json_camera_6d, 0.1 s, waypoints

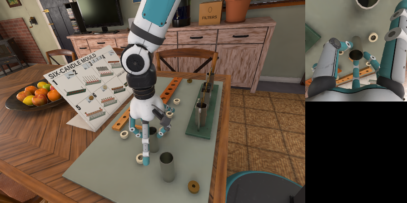R -4 102 495, 12 82 56, -91 -14 39, 39, tips 0 -27 146, 110 -35 132, 16 22 147, -16 22 146, -113 -37 129. Base. Camera 455, -12 -82 -56
{"arm": {"position": [-0.004, 0.102, 0.495], "rotation": [-0.400, 0.556, -0.729, -0.909, -0.136, 0.395], "gripper": 0.039, "thumb": [0.000, -0.027, 0.146], "index": [0.110, -0.035, 0.132], "middle": [0.016, 0.022, 0.147], "ring": [-0.016, 0.022, 0.146], "little": [-0.113, -0.037, 0.129]}, "base": [0.000, 0.000, 0.000]}

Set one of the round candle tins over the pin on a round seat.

{"arm": {"position": [-0.004, 0.102, 0.496], "rotation": [-0.400, 0.556, -0.729, -0.909, -0.136, 0.395], "gripper": 0.033, "thumb": [0.000, -0.025, 0.146], "index": [0.112, -0.036, 0.130], "middle": [0.015, 0.020, 0.147], "ring": [-0.014, 0.020, 0.146], "little": [-0.112, -0.036, 0.130]}, "base": [0.001, 0.000, 0.000]}
